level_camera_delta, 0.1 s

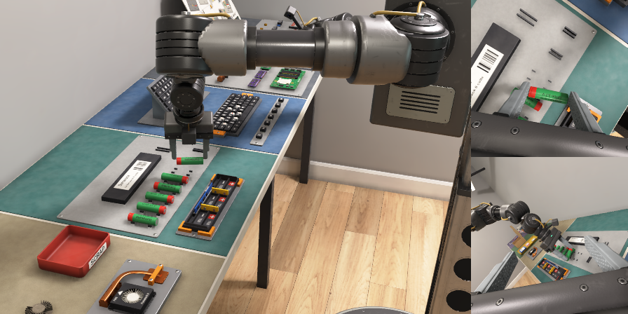R 83 489 1452, -78 7 -62, -55 39 74, 110. L -100 682 1275, -2 94 34, 100 0 6, 64. Camera 745, 1 48 88, 100 -2 0

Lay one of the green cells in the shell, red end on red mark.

R500500500 L521500485500461500490
